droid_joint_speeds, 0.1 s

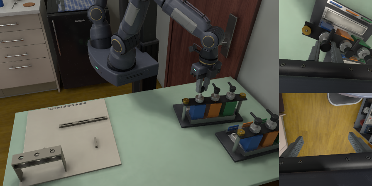R joints 20 -22 18 115 -13 85 -2, 250 -279 304, 0 0 -100, 0 100 0, 110. L joints 111 11 -3 86 10 66 -27, -85 627 183, 1 0 -100, -100 2 -1, 24. Torso joints 533. Base. Camera 510 1196 775, -37 -69 -62, -88 47 1

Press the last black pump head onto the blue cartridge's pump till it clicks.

[0.00, 0.00, 0.00, 0.00, 0.00, 0.00, 0.00, 0.00, 0.00, 0.03, 0.00, 0.03, 0.01, -0.06, -0.01, 1.00, 0.000, 0.000, 0.000, 0.00]
